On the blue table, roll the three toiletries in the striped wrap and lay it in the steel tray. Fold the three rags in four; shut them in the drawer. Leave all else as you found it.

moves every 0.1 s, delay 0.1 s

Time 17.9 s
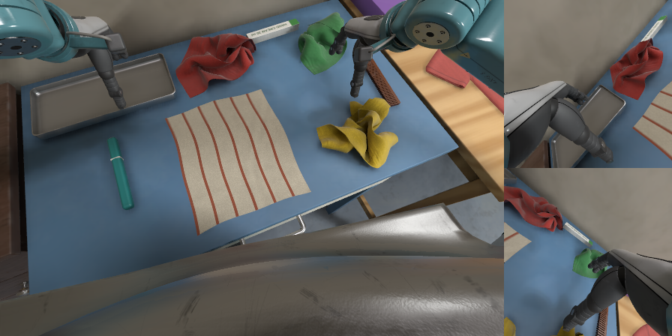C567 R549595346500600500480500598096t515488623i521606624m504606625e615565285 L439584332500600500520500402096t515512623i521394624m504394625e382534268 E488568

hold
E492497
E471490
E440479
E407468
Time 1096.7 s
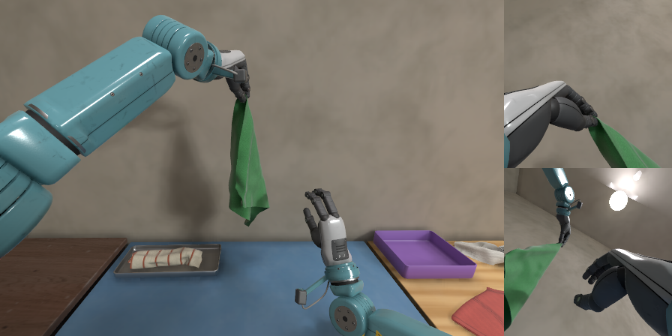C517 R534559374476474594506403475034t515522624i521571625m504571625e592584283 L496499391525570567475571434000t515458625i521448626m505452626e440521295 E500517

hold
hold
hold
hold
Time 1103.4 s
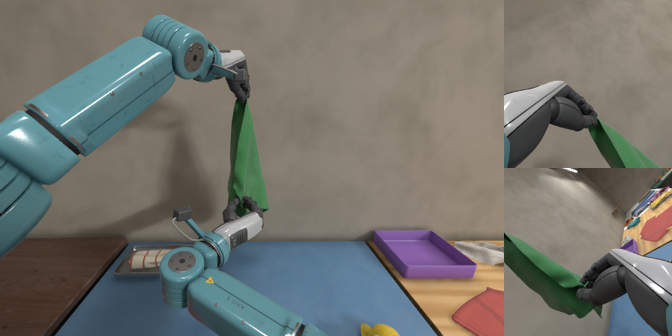C517 R495559377492491599600499508005t516534624i521554626m504555625e531575289 L496499391525570567475571434000t515458625i521448626m505452626e440521295 E500517

Rt500504500i500494499m500495500
Rt500505500i500494498m500494500
Rt500506500
Rt500507498i499495498m501497498
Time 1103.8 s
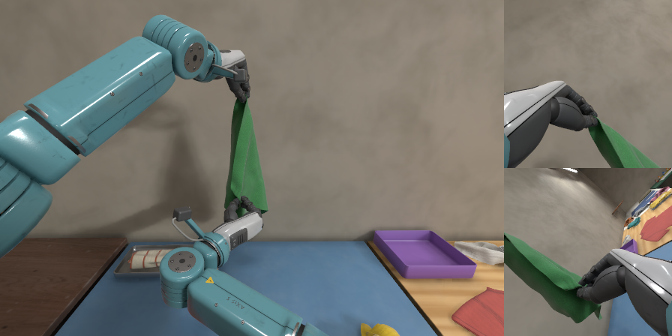C517 R495559377492491599600499508000t515535625i522550626m504550627e531575289 L496499391525570566475571434000t515458625i521448626m505452626e440521295 E500517

Rt501514495i498490496m501495497
Rt502520493i498487495m501493496
Ri499486495
Rt502521493
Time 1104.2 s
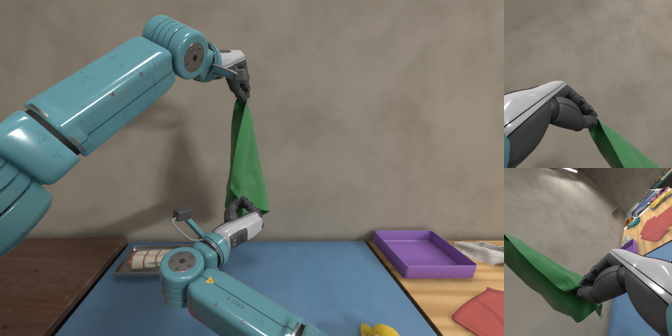C517 R495559377492491599600499508000t515535625i521549625m504549626e531575289 L496499391525570566475571434000t515458625i521448626m505452626e440521295 E500517

hold
Ri494492496
hold
hold
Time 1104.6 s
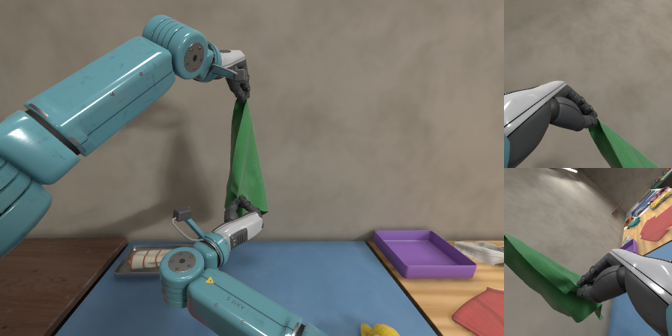C517 R495559377492491599600499508000t515537625i523548625m504548625e531575289 L496499391525570566475571434000t515458625i521448626m505452626e440521295 E500517

Ri498488495
hold
hold
hold
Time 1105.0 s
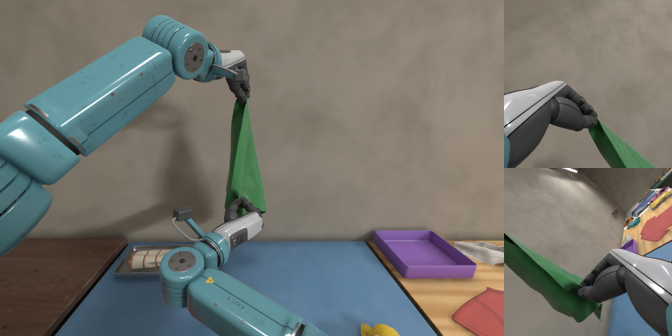C517 R495559377492491599600499508000t513537625i518549625m504548625e531575289 L496499391525570566475571434000t515458625i521448626m505452626e440521295 E500517

hold
hold
hold
hold
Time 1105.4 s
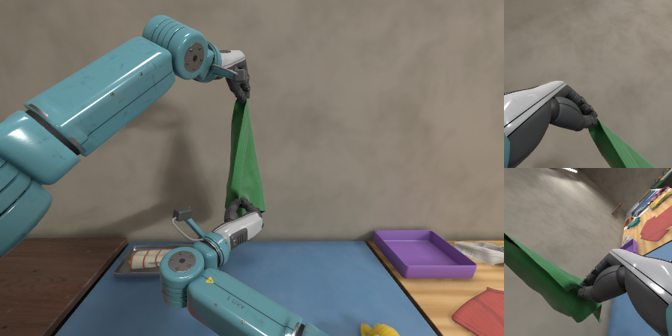C517 R495559377492491599600500508000t513537625i518549625m504548625e531575289 L496499391525570566475571434000t515458625i521448626m505452626e440521295 E500517

hold
hold
hold
hold
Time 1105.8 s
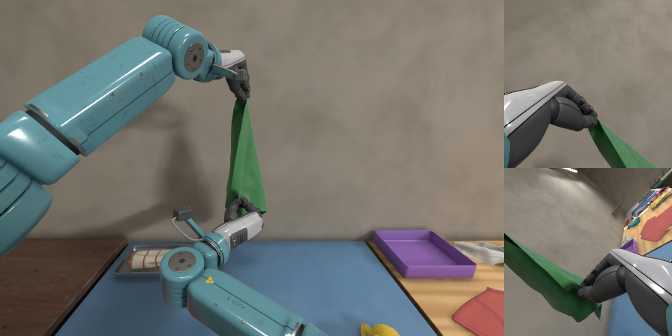C517 R495559377492491599600500508000t513537625i518549625m504548625e531575289 L496499391525570566475571434000t515458625i521448626m505452626e440521295 E500517

hold
hold
R504499499498499498500 L498502498
R508498497496498495500e520504507 L495506495499500500500
R513498496493496491500e532504510 L493510491
